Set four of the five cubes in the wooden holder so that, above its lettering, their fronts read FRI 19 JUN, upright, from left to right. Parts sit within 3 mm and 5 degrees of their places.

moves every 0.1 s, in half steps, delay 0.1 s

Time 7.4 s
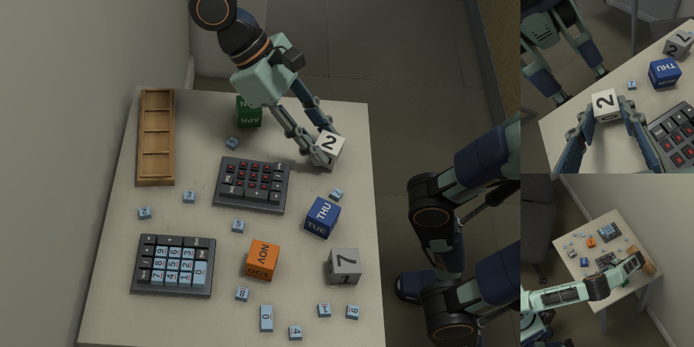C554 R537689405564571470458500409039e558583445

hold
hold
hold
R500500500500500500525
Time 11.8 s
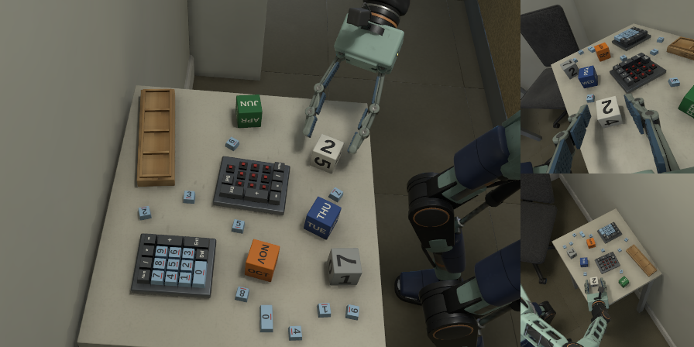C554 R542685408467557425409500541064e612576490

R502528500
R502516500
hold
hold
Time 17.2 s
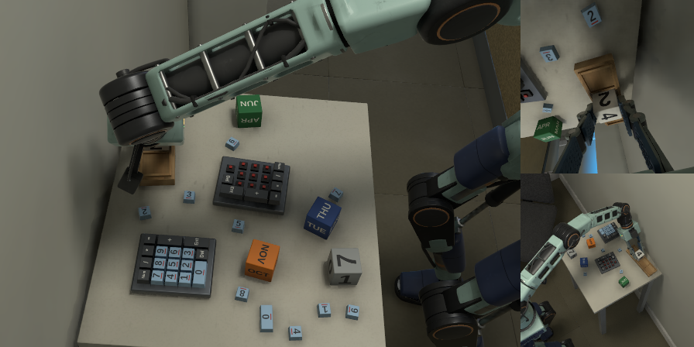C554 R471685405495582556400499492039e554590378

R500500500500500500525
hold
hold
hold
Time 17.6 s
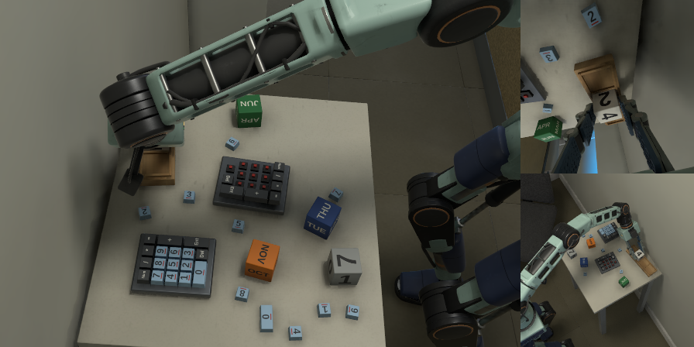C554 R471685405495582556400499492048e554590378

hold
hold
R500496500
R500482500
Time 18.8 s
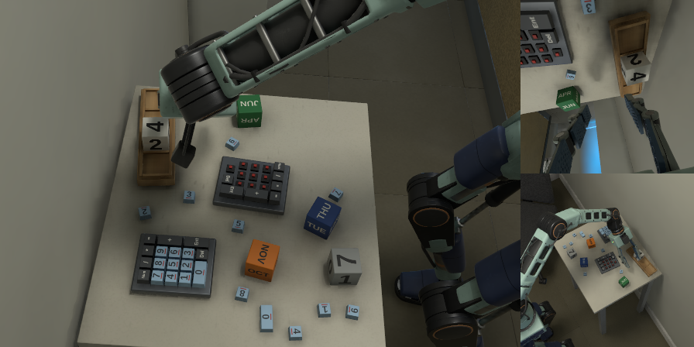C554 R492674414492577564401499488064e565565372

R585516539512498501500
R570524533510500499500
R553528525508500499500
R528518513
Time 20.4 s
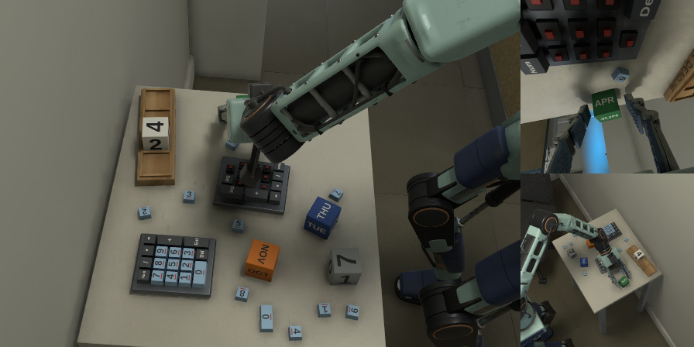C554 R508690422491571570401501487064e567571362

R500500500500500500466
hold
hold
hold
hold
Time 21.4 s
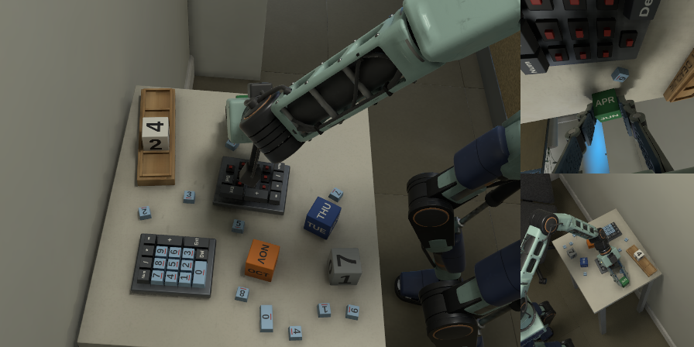C554 R508690422492571570401501487039e567571362

R486446503487512509500
R480442504482516516500
R478452504478520518500
R477466507478522518500
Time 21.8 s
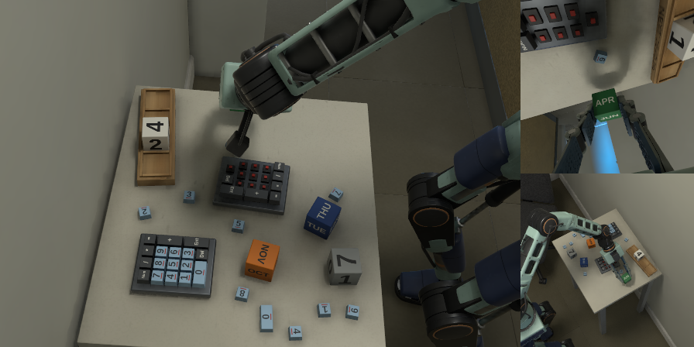C554 R505679423491578562401490498039e569561368

R477484507476522519500
R476494505476522519500
R477498507478522518500
R476498505476522521500
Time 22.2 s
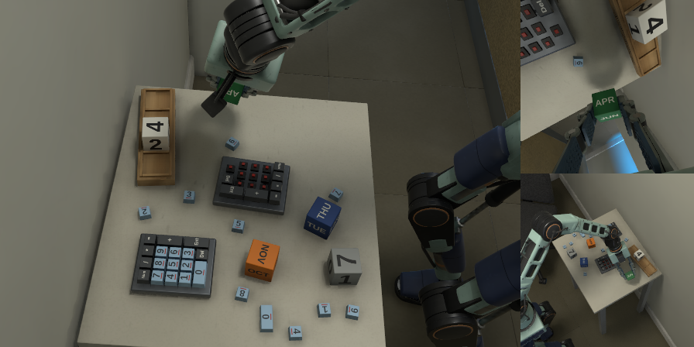C554 R500675424489586549404478518039e569554378

R476498505476522521500
R479498506476520519500
R479500506476520519500
R479498506476522519500
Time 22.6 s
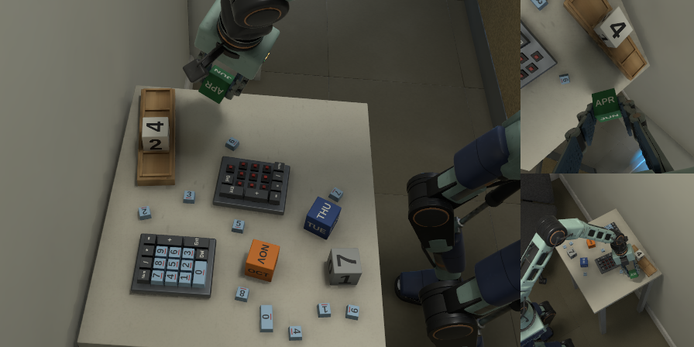C554 R494675425482592534414469541039e569549389

R479498506476522521500
R479498506478522520500
R478500504476522519500
R478500504476522519500
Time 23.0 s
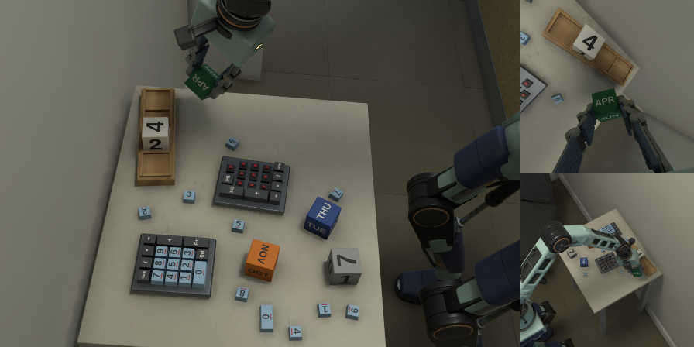C554 R490675426474594523426466558039e569547396

R479500506476520519500
R481500506476520521500
R479500506476522521500
R480502504476522519500
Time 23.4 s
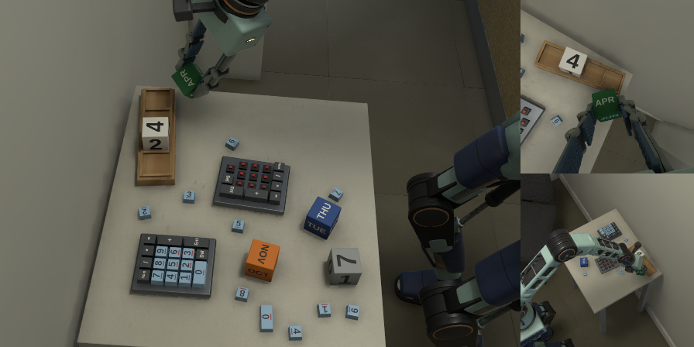C554 R485675428463592511443468575039e569546407

R478502504476522519500
R478502504476522521500
R480502504476520521500
R480502504476520519500
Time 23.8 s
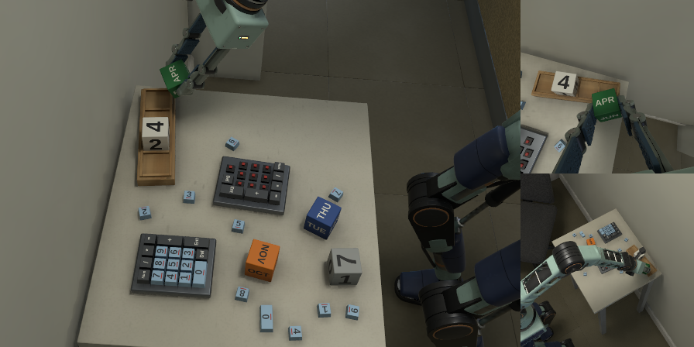C554 R481675428451587502461476589039e570546420

R480502504476522519500
R480504504476522519500
R480510504476520521500e504534578
R478514504478520520500e504542574
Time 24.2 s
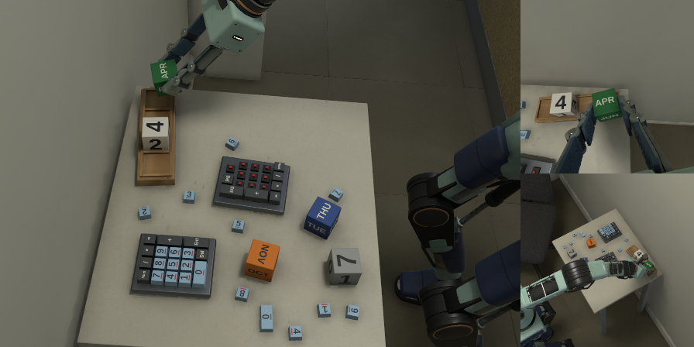C554 R476676429439579497480488597039e571550436

R482518500482516516500e501544564
R488518501485512512500
R494510501491508507500
hold
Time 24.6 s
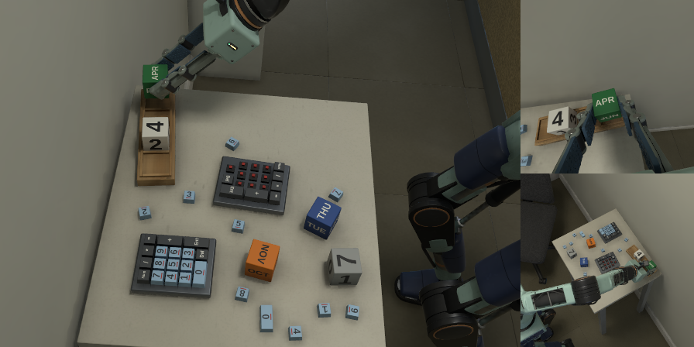C554 R473680430430571494492500600039e571559449

hold
hold
hold
R500506498
R500514496
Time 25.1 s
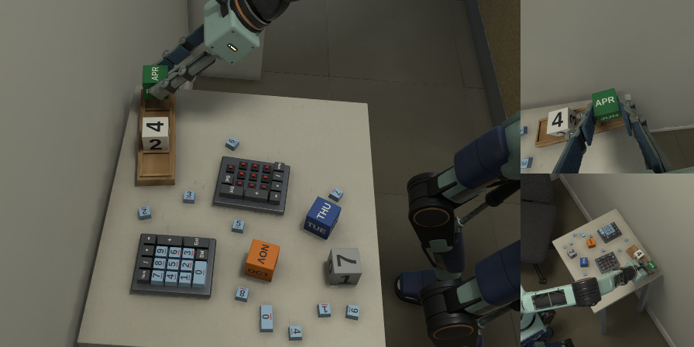C554 R473680430430571494492500600039e572560451

R502518496500498502500
R502518498
R502516500
R500512500
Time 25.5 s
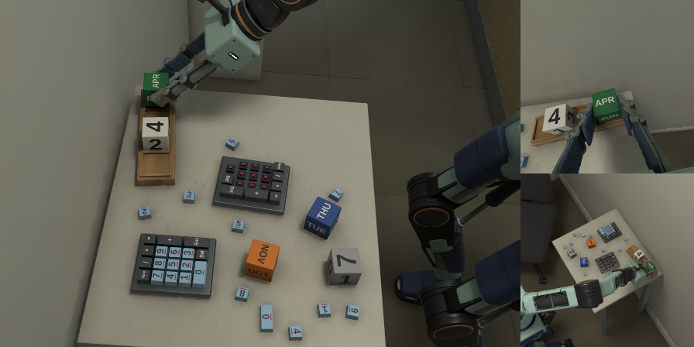C554 R473684429429570494492500600039e570563452

R500510500
R500508500
hold
hold
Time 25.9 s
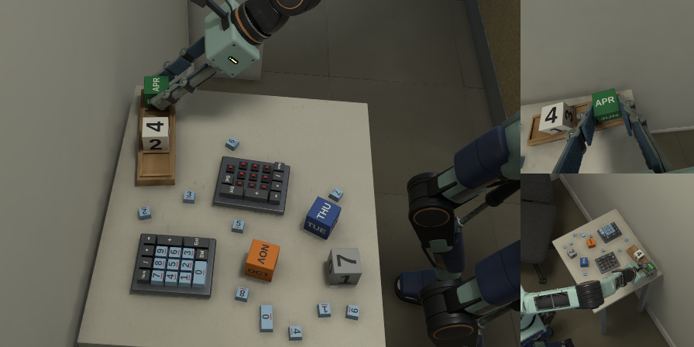C554 R473685429429570494492500600039e570565453

R500504500500500498525
hold
R500502500500500500500
hold
hold
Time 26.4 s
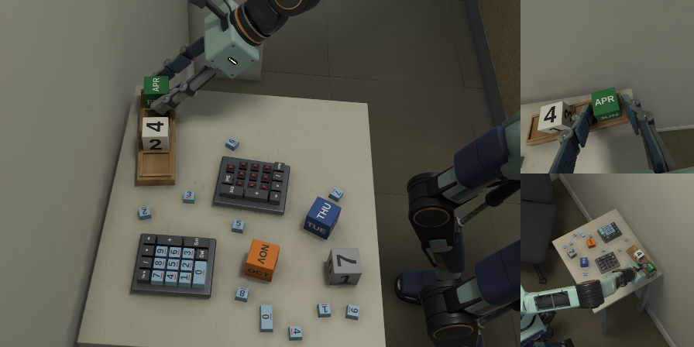C554 R473686429429571494492500600060e570565452

hold
R500490500
R500472500
R506458495502498498500
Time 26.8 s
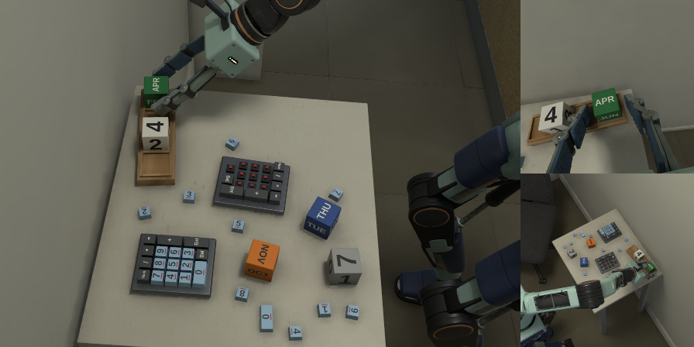C554 R473685429429570494492500600064e570564452

R513452489504494496500
R528460475505488491500
R544476461509482487500
R555488452510476483500
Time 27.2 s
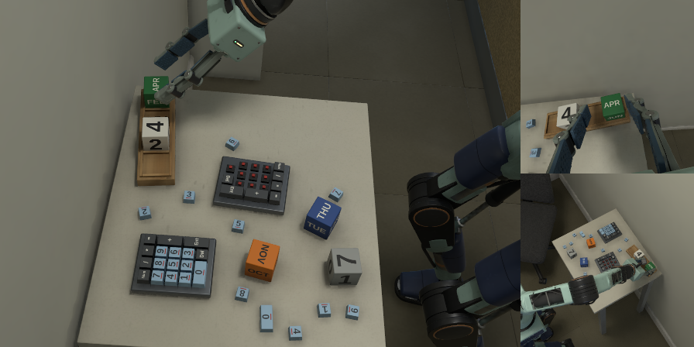C554 R476676426432573492487498599064e574554448

R563494445512474481500
R566498443514472478500
R566500443514472478500
R566500443514472478500
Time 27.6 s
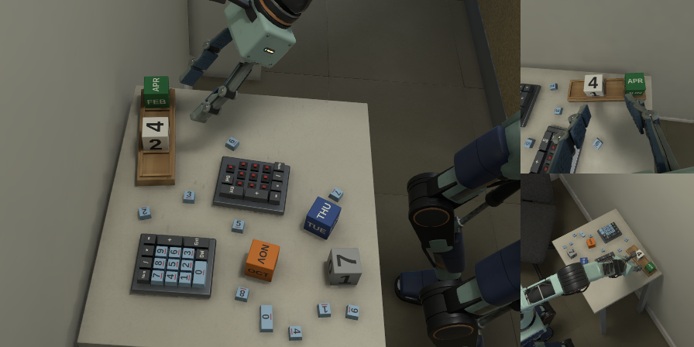C554 R490674415445582487467492594064e577544436

R566498443514472478500
R566498441514472478500
R566498441514472476500
R566500443514472476500e513482432
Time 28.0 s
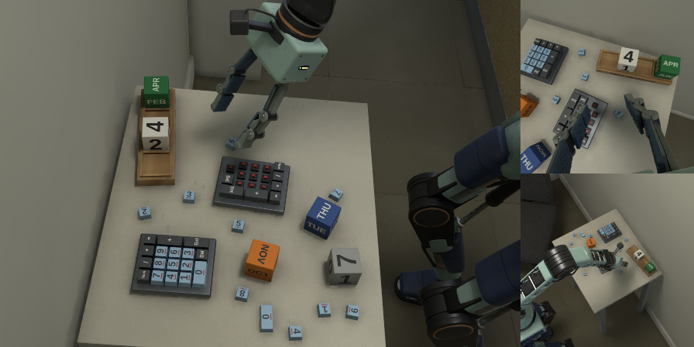C554 R504674402461591486446490584064e579537421

R566500441514472478500e514486438
R566500443514472478500e514488440
R566500441514472478500e512492442
R564506441514472478500
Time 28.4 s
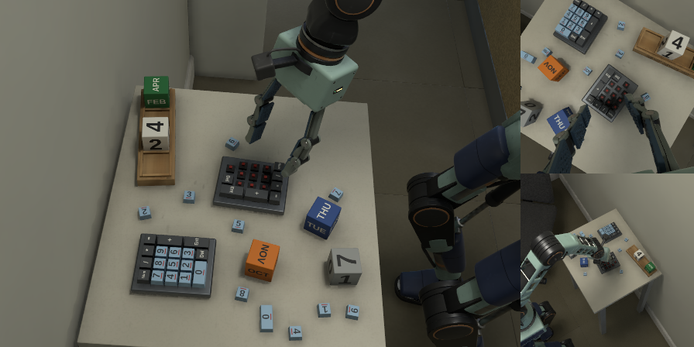C554 R521673388481598490426493567064e583532404

R564516441514472478500
R557524448512476481500
R546528459508480485500
R530524475505488491500
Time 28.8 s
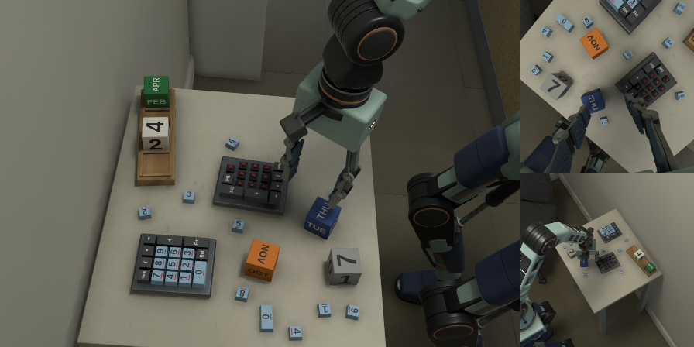C554 R533676377495600497415498553064e583534395

R513512489504494496500
hold
hold
hold
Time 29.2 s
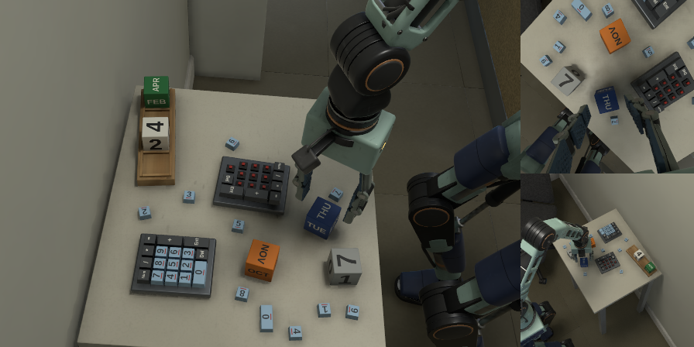C554 R537679374500600500412500547064e582536391

R500514500
R500530500
R500538500
R500540500
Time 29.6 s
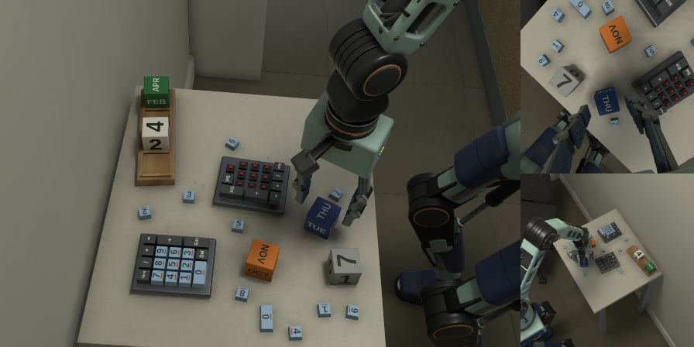C554 R537683374500600500412500547064e579538390

R500532500
R500522500
R500510500
hold
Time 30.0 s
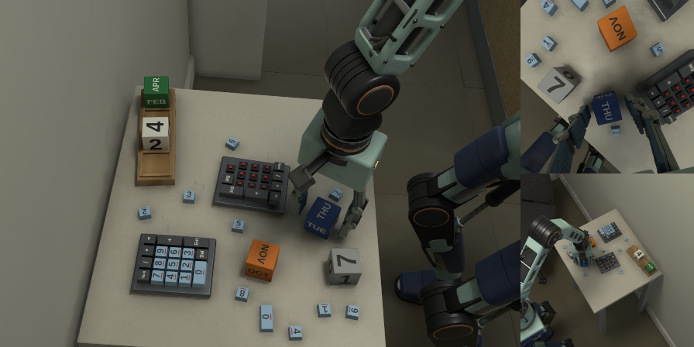C554 R537690374500600500412500547064e575542389

hold
R500498500500502500466
hold
hold
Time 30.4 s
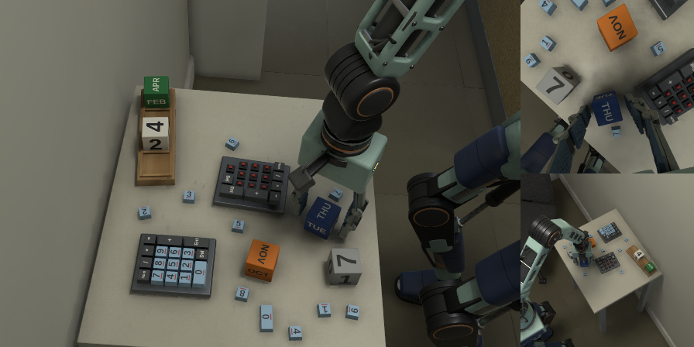C554 R537690374500600500412500548058e575542389

hold
hold
hold
hold
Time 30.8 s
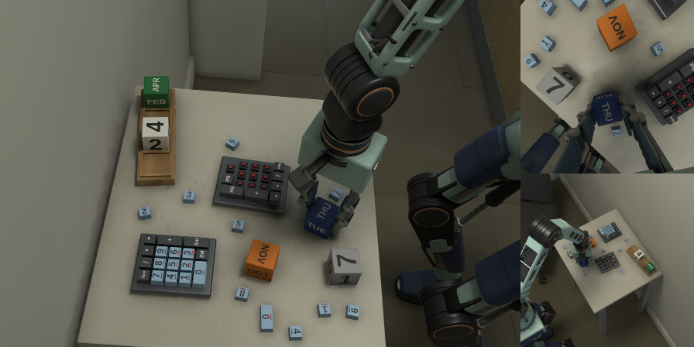C554 R537690374500600500412500548039e575542388

hold
R494484503500498500500
R488464505500496500500
R471446509500492500500
R453440515500488500500e510482535
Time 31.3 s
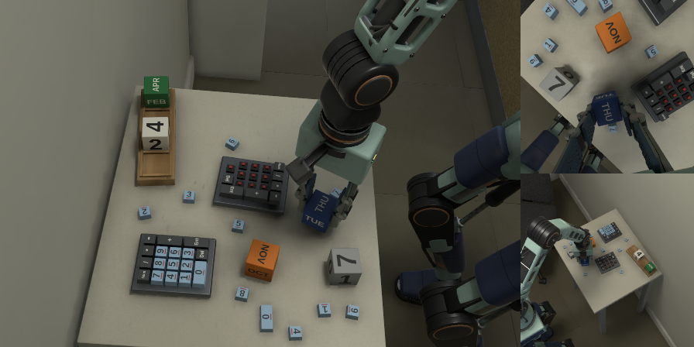C554 R534683375499600500411500545039e578539391

R432446523500482498500
R417460529500478500500
R409478532500478500500
R407490532500476500500
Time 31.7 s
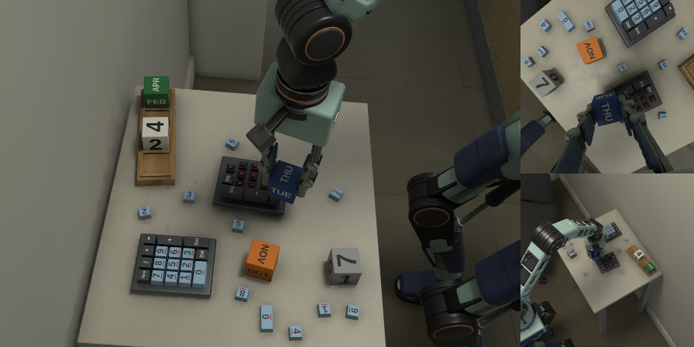C554 R519674380500600500406500533039e576539397

R407496532500476502500
R405498532500476502500
R405500530498476502500
R405502532498476502500
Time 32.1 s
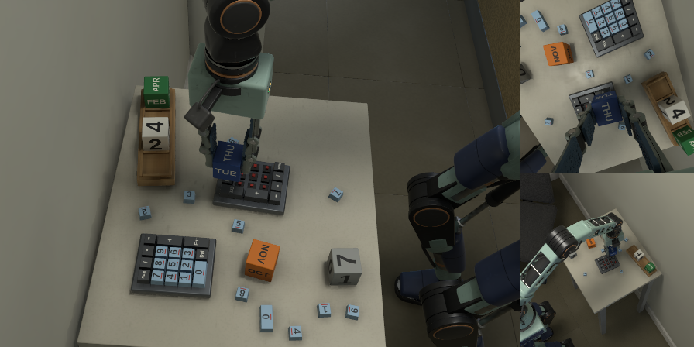C554 R496673387501600500401501513039e564552404

R405500534500476502500
R411500530500476502500e458574521
R422500524500480502500
R442500520500486502500
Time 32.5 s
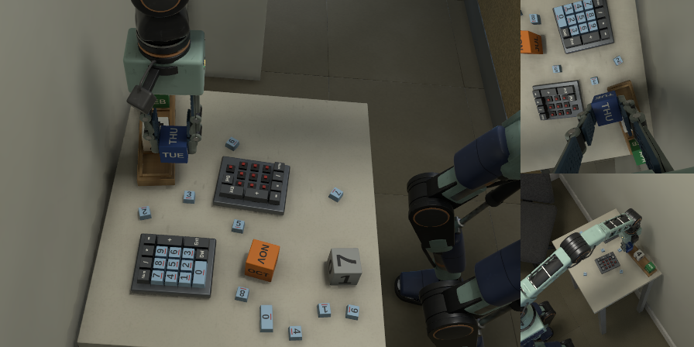C554 R478673394501600500400501497039e557564407

R469500509500492504500
R490500503
hold
hold
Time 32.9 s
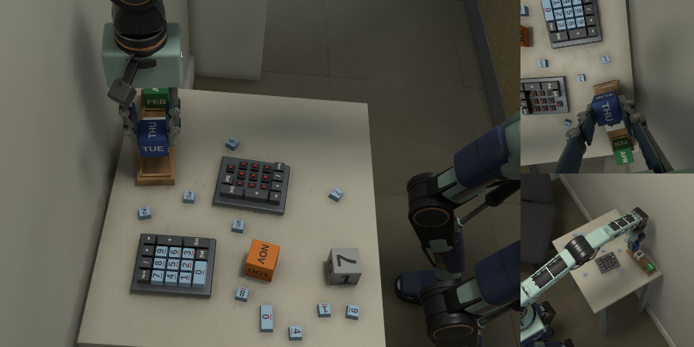C554 R472673395500600500400500492039e553572408

R498512500
R498524500
R498536500
R498542500502500500500
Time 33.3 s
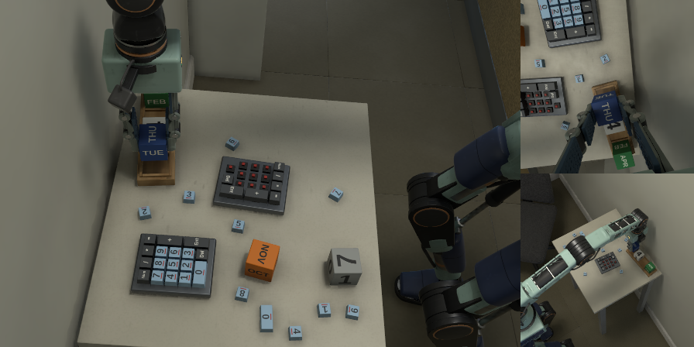C554 R472677396500600500400500492039e553573408

R500538500
R500530500
R500518500
R500512500
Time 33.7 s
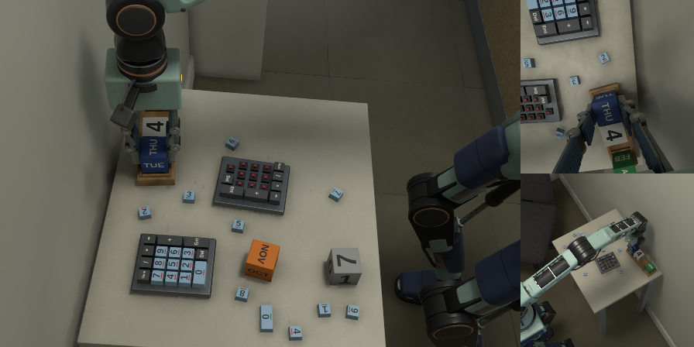C554 R472685396500600501400500492039e551578407

hold
hold
R500502500500500500525
hold
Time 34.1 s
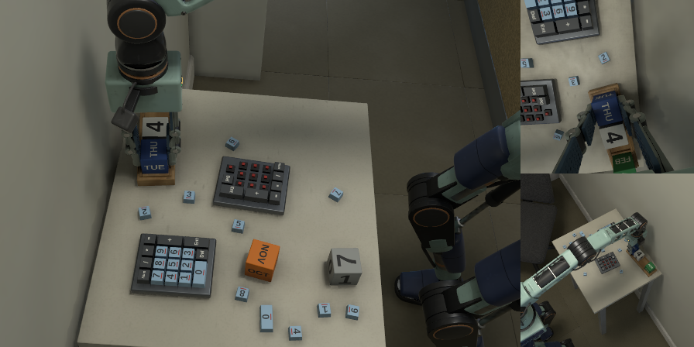C554 R472685396500600501400500492039e551579407

hold
hold
hold
hold
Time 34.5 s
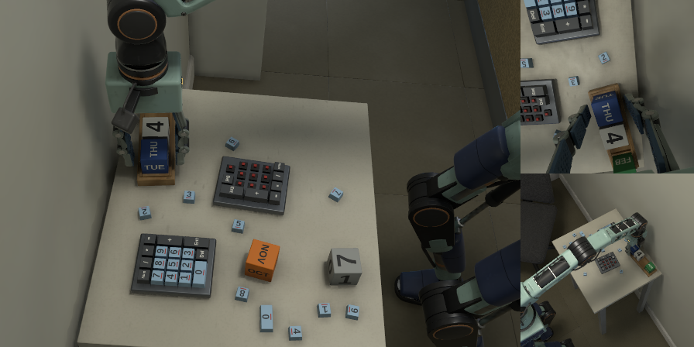C554 R472686396500600501400500492064e551579407

R500490500
R500474500
R506460497498500500500
R517454492494500499500
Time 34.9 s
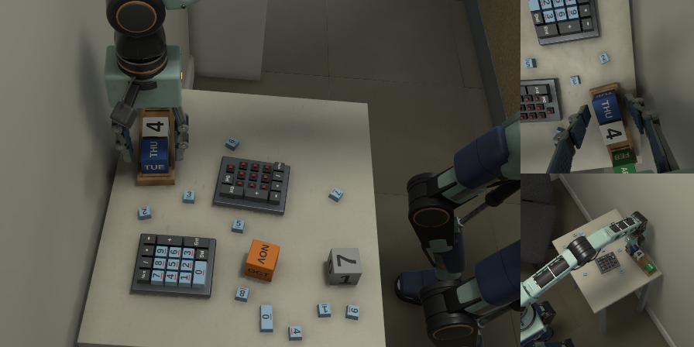C554 R472682396500600501400500492064e552577407

R534458482490502499500
R555474470482502498500
R570490460478500498500
R580498457474500497500e535444549
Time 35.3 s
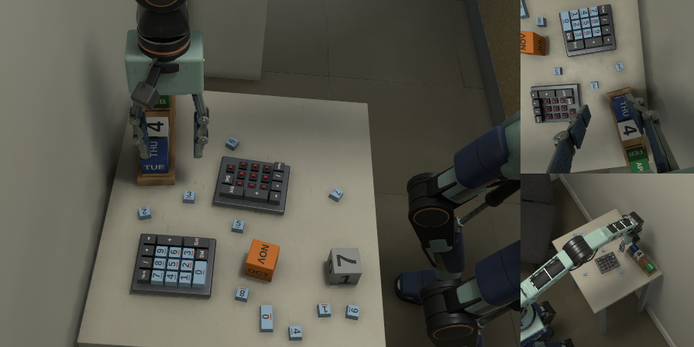C554 R481675391500600490400499493064e556565411

R586500455472502497500e532454555
R584500457472502497500
R584502455472500497500
R584502453472500497500
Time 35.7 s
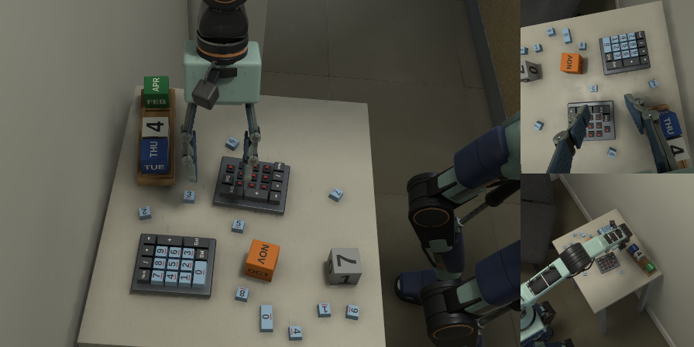C554 R500675381501596471400499493064e564554421

R584502453472500497500
R584502453472500497500
R584502455472502497500
R586504455472502497500e516520577
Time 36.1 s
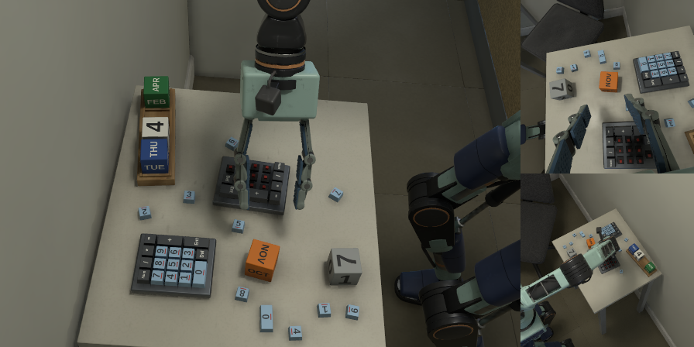C554 R519675370502588452400499494064e570550432

R584508455472500497500
R580512455472500497500
R570518460476500497500
R557522468480500498500
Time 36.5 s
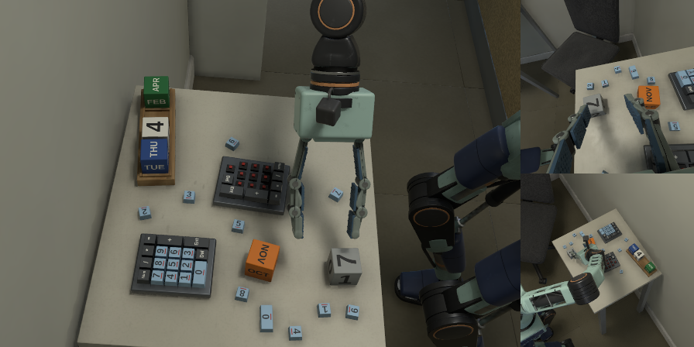C554 R537677360502576435400499495064e573556448

R538518478486500497500
hold
hold
R500500500
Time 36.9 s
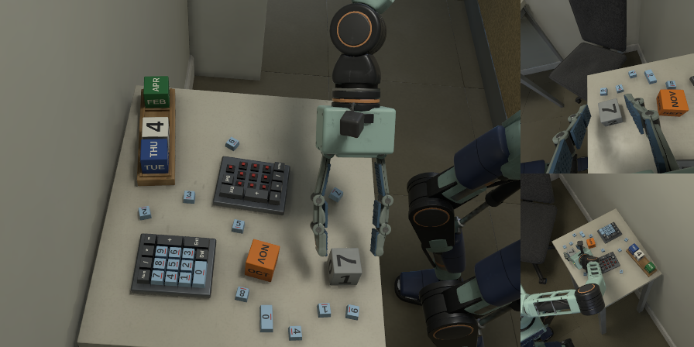C554 R543680357503571429400500496064e572565456

hold
R500508500
R500522500
R500534500
R500540500
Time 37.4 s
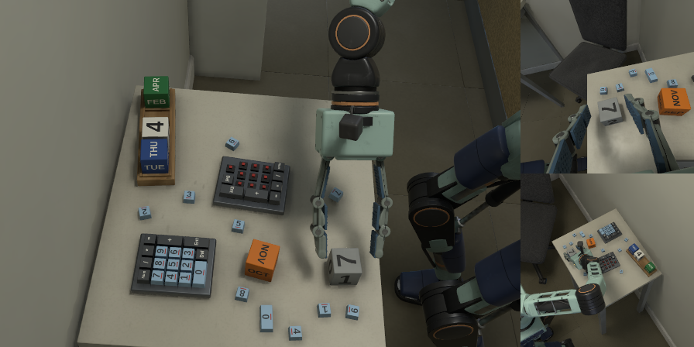C554 R543682357503571429400500495064e571567457

R500538500
R500528500
R500514500
R500506500
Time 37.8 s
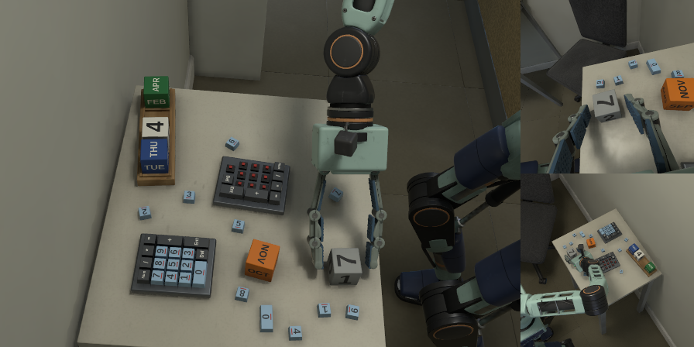C554 R543689357503570429400500495064e568574457

hold
hold
R500500500500500500466
hold
